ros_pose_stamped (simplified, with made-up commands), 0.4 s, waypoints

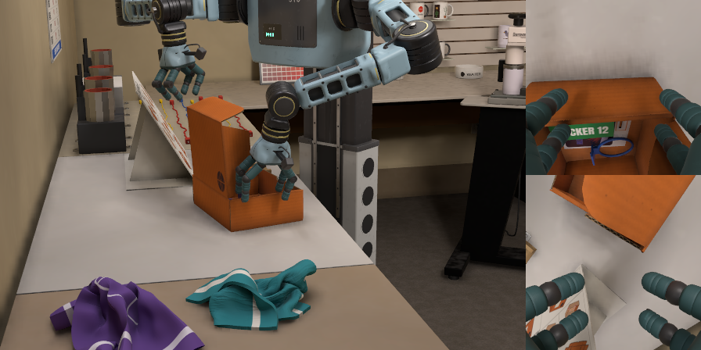R 391 -104 262, -9 4 -100, 99 11 -9, 43, tips 19 -30 114, 19 30 114, -19 30 114, -19 -30 114. L 436 197 89, -1 -29 -96, 92 -39 10, 81, tips 19 49 131, 19 -48 131, -19 -49 130, -19 49 131. Base. Camera 1665 1313 575, -72 -65 -26, -67 74 -2
right_pose: {position: {x: 0.3911, y: -0.1043, z: 0.2618}, orientation: {x: -0.665, y: -0.745, z: 0.017, w: 0.047}}
right_gripper: {position: 0.0430}
right_thumb: {thumb_x: 0.0186, thumb_y: -0.0296, thumb_z: 0.1139}
right_index: {index_x: 0.0186, index_y: 0.0295, index_z: 0.1136}
right_middle: {middle_x: -0.0186, middle_y: 0.0297, middle_z: 0.1139}
right_ring: {ring_x: -0.0186, ring_y: -0.0296, ring_z: 0.1136}
left_pose: {position: {x: 0.4363, y: 0.1971, z: 0.0895}, orientation: {x: 0.829, y: 0.540, z: -0.084, w: 0.118}}
left_gripper: {position: 0.0808}
left_thumb: {thumb_x: 0.0188, thumb_y: 0.0488, thumb_z: 0.1311}
left_index: {index_x: 0.0186, index_y: -0.0483, index_z: 0.1309}
left_middle: {middle_x: -0.0186, middle_y: -0.0493, middle_z: 0.1299}
left_ring: {ring_x: -0.0186, ring_y: 0.0486, ring_z: 0.1313}
base: {forward: 0.0000, left: 0.0000, turn_left: 0.000}

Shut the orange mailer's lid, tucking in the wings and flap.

right_pose: {position: {x: 0.4114, y: -0.0906, z: 0.2149}, orientation: {x: -0.663, y: -0.747, z: 0.015, w: 0.044}}
right_gripper: {position: 0.0426}
right_index: {index_x: 0.0186, index_y: 0.0293, index_z: 0.1140}
right_middle: {middle_x: -0.0186, middle_y: 0.0294, middle_z: 0.1137}
right_ring: {ring_x: -0.0186, ring_y: -0.0301, ring_z: 0.1137}
left_pose: {position: {x: 0.4368, y: 0.1951, z: 0.0748}, orientation: {x: 0.838, y: 0.530, z: -0.111, w: 0.068}}
left_gripper: {position: 0.0806}
left_thumb: {thumb_x: 0.0189, thumb_y: 0.0489, thumb_z: 0.1311}
left_index: {index_x: 0.0186, index_y: -0.0485, index_z: 0.1309}
left_middle: {middle_x: -0.0186, middle_y: -0.0491, middle_z: 0.1314}
left_ring: {ring_x: -0.0186, ring_y: 0.0489, ring_z: 0.1310}
base: {forward: 0.0001, left: -0.0004, turn_left: 0.000}
